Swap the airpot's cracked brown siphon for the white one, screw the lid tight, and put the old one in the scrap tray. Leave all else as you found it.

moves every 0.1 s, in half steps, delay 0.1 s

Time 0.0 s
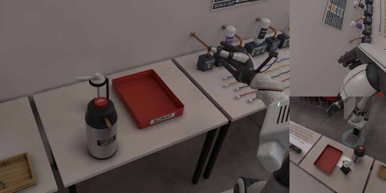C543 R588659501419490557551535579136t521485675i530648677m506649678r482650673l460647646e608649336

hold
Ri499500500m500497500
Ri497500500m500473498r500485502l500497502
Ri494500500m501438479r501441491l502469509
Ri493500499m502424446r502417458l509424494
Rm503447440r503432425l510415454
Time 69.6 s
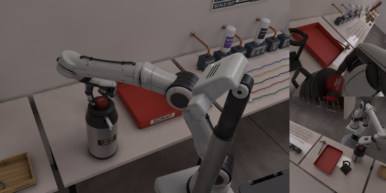C543 R469721483500600501574500567029t521532677i521600678m509564589r486561580l469559572e545651422

R508498497497498499500t500510498i501489498
R505496497499484498500t500499500i499500500
R505496497500466500500i499501500
R504494495500446500500t498500500i500502500
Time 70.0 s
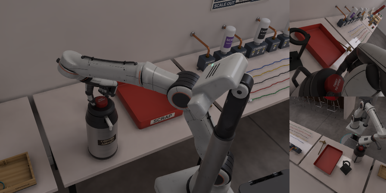C543 R469721483500600500568500573032t523529677i521600678m509564589r486561580l469559572e546650421

R507494496498430501500t498499500i501503500
R505494497499422503500t498498500i501505500m500500501r500500501l500500501
R502494496499420503500t499494499i500507500m500499507r500500504l500499502
R502496496499418503500t499494499m500499508r500497508l501497508
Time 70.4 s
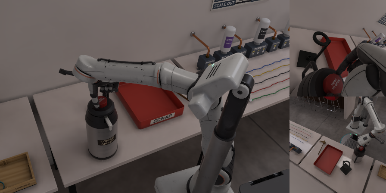C543 R469721483501600499522500597037t522527677i522605678m509564589r486561580l468559573e560643416

R502496496500420504500t500497500m500500508r500495507l501498505
R504496495500418504500t500501500m499500508r500497507l502497505
R504494495500420504500m499499507r500499506l501498504
R503494498500430504500t500501500m500499506r500500503
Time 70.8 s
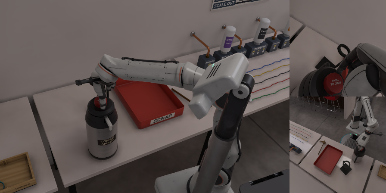C543 R469721482502600499463501593042t521523676i521609678m509563601r486557590l470555580e576640411

R504496500499438506500m500500502r500500503l500500502
R504496500499444506500m500500502l500501502
R504494502500450504500
R503496501500452504500
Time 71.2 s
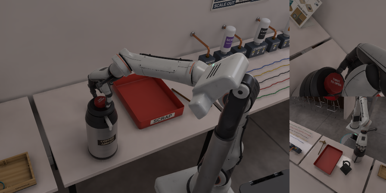C543 R469720482501600500425501567041t521524676i521609678m509562605r486557594l469555583e582639409

R503498501499450503500l501500501
R504496502498452504500
R504496502498450504500
R503496501499446503500
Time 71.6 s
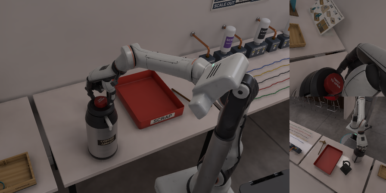C543 R470720482501600500406501535041t521524676i521609678m509562606r486557594l470555584e581639411

R502498499499442503500
R503498501497438502500
R503498501497434502500
R503498501498428501500
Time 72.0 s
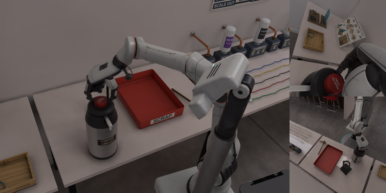C543 R470720482501600501400501492041t521524676i521609678m509562606r486557594l470555585e576640417

R504498500498422501500
R503500501497420499500
R504500502497424499500
R503500501496436500500
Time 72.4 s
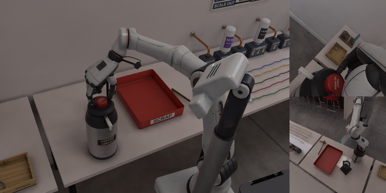C543 R470721482500600502421501439041t521524676i521609678m509562606r486557594l470555585e565644429

R503500501496456500500
R502500499497476499500
hold
R503498498499498498500
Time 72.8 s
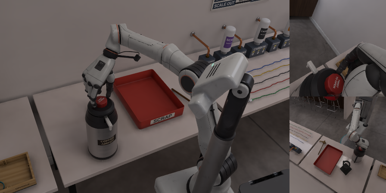C543 R470721482499600500441500419041t521524676i521609678m509562606r486557594l470555585e557650437

hold
Rt500502500i500498500
R502496499500496500500t500506500i500494500
R503496501500494500500
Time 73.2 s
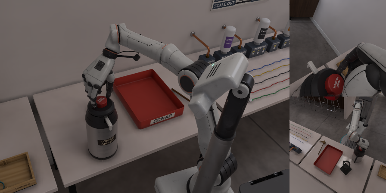C543 R470721482500600500442500419039t521525676i521608678m509562606r486557594l470555585e557650438

R503498501500494500500t500505500i500494500
Rt500504500i500494500
Rt500504500i500499500
Rt500504500
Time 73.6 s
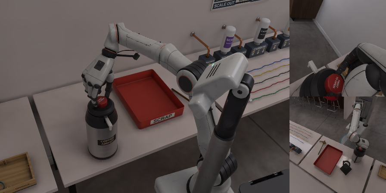C543 R470721482500600500445500417030t521531676i521603679m509562606r486557594l470555585e556651439

R504500500500512500500t500499500i500497499
R503502498500530500500t501510498i502485497m500500497r500500498l500501498
R502504499500546500500t502521495i503475494m500499495r500500496l501500496
R503506501500560500500t502528493i503470492r500500496l501501496
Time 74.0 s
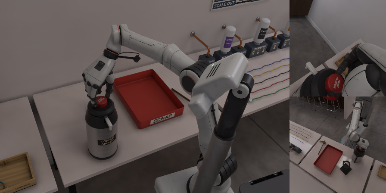C543 R470721482501600500433500426028t521533676i522602678m509562604r486557593l470556583e558649437

R503506501500568500500m500500495r500500496l501501496
R503504501502570499500t502527493m500500495r500500496l501501496
R502504503502570499500m500500496r500500496
R504506502502568499500m500500496r500501496l500501497
